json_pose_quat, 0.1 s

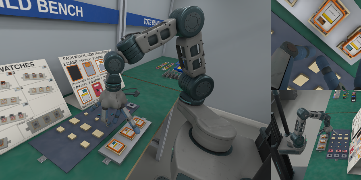R 440 115 863, -1 0 -100, 8 100 0, 7, tips 0 -13 157, 124 0 138, 0 13 157, -124 0 138. Base. Camera 160 519 1253, 38 -82 -42, -88 -46 9
{"arm": {"position": [0.440, 0.115, 0.863], "rotation": [0.006, -0.041, -0.999, -0.001], "gripper": 0.007, "thumb": [0.000, -0.013, 0.157], "index": [0.124, 0.000, 0.138], "middle": [0.000, 0.013, 0.157], "ring": [-0.124, 0.000, 0.138]}, "base": [0.000, 0.000, 0.000]}

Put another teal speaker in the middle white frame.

{"arm": {"position": [0.468, 0.081, 0.863], "rotation": [0.006, -0.056, -0.998, -0.001], "index": [0.124, 0.000, 0.139]}}
